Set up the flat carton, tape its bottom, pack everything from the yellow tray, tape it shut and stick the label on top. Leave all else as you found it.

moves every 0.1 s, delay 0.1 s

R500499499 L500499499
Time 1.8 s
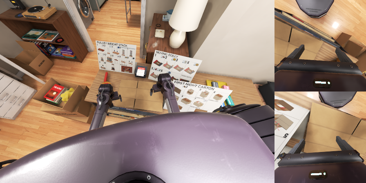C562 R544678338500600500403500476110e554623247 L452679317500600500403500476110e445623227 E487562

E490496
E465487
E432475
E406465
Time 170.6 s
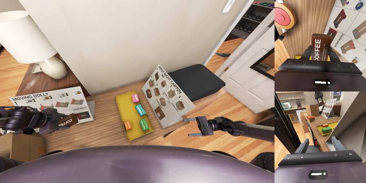C554 R579655289402521496496500600080e629562253 L393633287516596523456486589056e379544198 E500554

L447485467496496502500e513490480
L447486466495496503500e510491487
L447486466494496504500e507481494
L447487467494497504500e504476501
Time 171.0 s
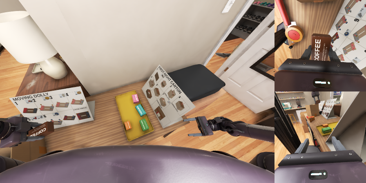C554 R579656289402521496496500600080e629563253 L370627272512598518452490587056e384539191 E500554

L446488467494497504500
L445490466494497505500e501481506
L445492466494497505500e499479511
L445494467494497505500e496484515
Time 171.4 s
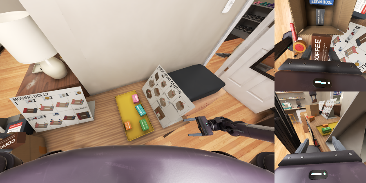C554 R579656289402521496496500600080e629563253 L346622257505599509448495585056e384530195 E500554

L452501472494497504500
L465510479495498502500
L479512487496499501500
L492506494498499501500
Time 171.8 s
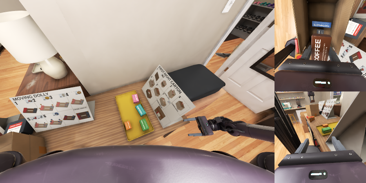C554 R580655289402521496496500600080e629563253 L328624246501600501445500584056e381528202 E500554

L500501498
hold
hold
hold
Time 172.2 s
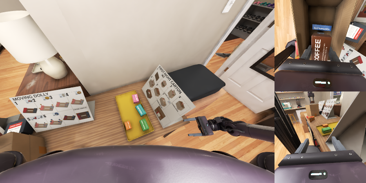C554 R579655289402521496496500600080e629563253 L327625245500600500445500583056e380529202 E500554

hold
L501499500
hold
L502499499
hold
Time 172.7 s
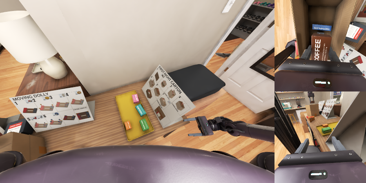C554 R580655289402521496496500600080e629563253 L327625246500600500445500583056e381529202 E500554

hold
L501515500
L502533502
L502547503500501500500
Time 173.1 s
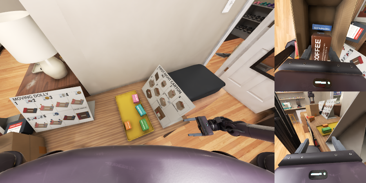C554 R579655289402521496496500600080e629563253 L327630246500600500445500583056e379531204 E500554

L502556501
L504561501
L504560501
L503556501e489525524
